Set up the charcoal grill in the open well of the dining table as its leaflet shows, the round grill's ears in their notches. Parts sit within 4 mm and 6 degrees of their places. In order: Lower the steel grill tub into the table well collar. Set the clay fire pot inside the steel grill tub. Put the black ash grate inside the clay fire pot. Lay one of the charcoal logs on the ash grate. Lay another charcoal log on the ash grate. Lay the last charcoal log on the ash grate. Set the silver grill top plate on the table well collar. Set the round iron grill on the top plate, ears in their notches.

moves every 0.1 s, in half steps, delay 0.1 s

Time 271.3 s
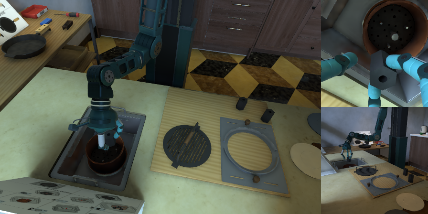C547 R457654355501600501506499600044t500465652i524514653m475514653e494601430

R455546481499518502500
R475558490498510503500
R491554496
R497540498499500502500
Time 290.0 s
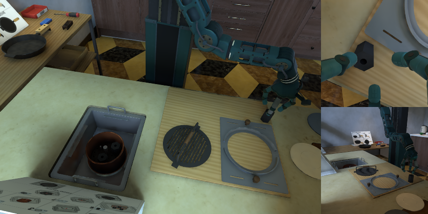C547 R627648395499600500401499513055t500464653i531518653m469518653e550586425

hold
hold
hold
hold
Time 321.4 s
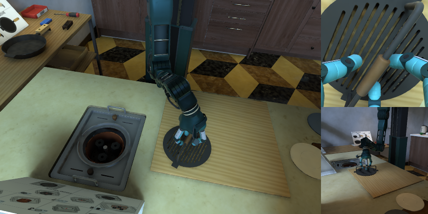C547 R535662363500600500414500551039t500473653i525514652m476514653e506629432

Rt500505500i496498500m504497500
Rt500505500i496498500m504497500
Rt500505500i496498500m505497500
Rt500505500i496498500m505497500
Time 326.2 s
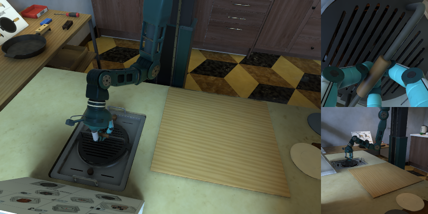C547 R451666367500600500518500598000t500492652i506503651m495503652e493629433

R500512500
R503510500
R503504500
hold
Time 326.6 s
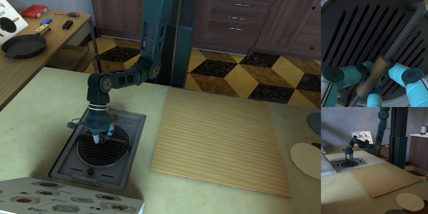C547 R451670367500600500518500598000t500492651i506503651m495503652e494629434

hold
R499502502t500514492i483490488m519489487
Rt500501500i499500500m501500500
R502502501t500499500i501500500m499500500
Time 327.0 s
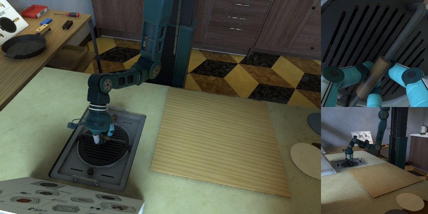C547 R451670367500600500518501598000t500492652i506503651m495503653e494629434

R500502500t500499499i501500499m499500499
Rt500498499i501500499m499500499
R500494500t500498499i501501499m499501499
R502476501t500492500i507504500m490506499
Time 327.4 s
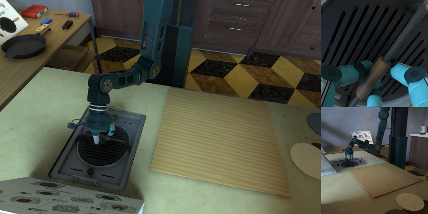C547 R451670367500600500518500598003t500489651i508505651m493504653e494629434

R502458501t500486501i513507501m485508500
R498434499t500481500i518511500m480512499
R498416499t500480499i519511499m480512498
R500408500t500490500i511506500m490506500
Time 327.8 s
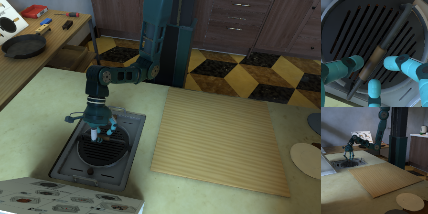C547 R451659367499600499518501598040t500470652i523514652m476514652e493629433

R500406500t500499501i503502501m498501501
R500410500t500504501i498499501
R500420500t500503500
R500438500
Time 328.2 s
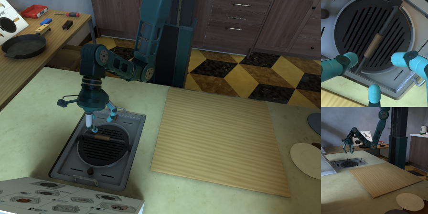C547 R451640367499600499518501598052t500466653i530517653m470517652e487626425

R500456500m501499500
R500478500
R500492500
hold
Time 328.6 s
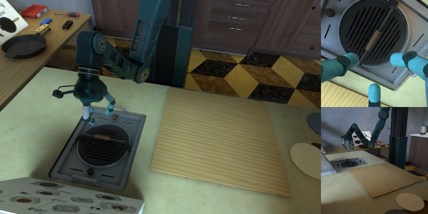C547 R451632367499600500518501598050t500467652i529517653m471517652e482624419

hold
hold
hold
hold
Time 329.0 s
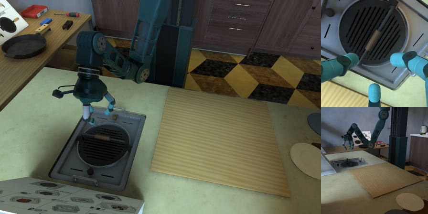C547 R451632367500600500518500598050t500467652i529517653m471517652e482624419

hold
hold
hold
hold
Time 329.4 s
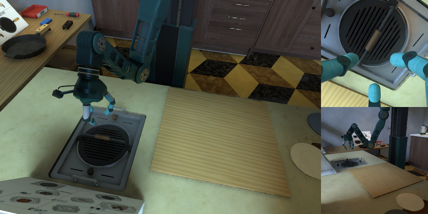C547 R451632367500600500518500598050t500467652i529517653m471517652e482624419

done
